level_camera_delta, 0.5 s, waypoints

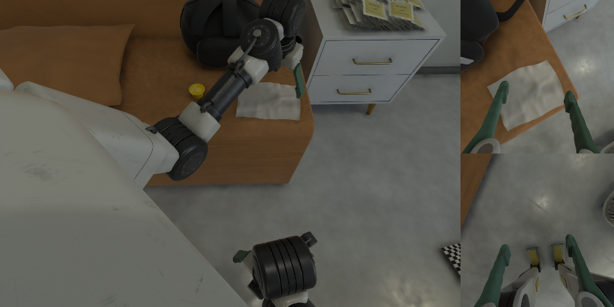R 71 634 33, -2 100 -1, 72 0 -69, 124. L 152 524 556, 18 96 21, 80 -2 -60, 124. Camera 1053, 0 86 51, 100 0 0

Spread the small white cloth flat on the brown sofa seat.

R500500500 L534513494485468506458
